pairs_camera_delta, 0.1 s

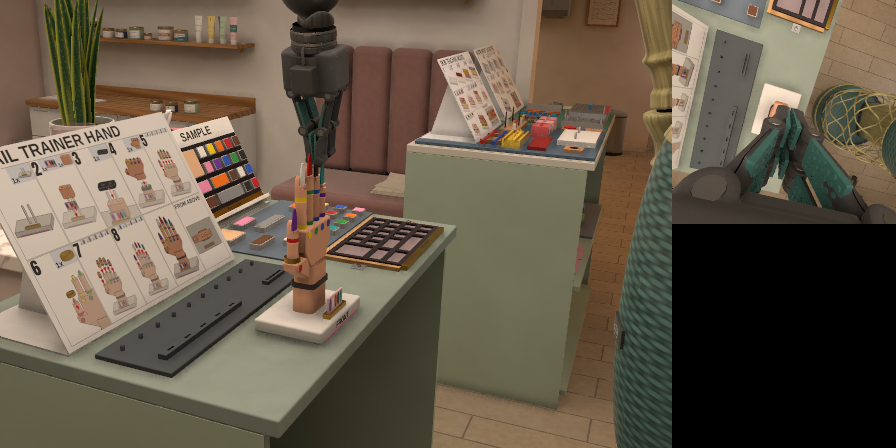R -23 -110 1059, 5 90 44, 92 13 -37, 1. Camera 481, 2 -95 -30

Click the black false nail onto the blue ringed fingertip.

position x=+0 y=+0 z=+0 rotation rx=+0.2 ry=+0.1 rz=-0.3 grip=-1
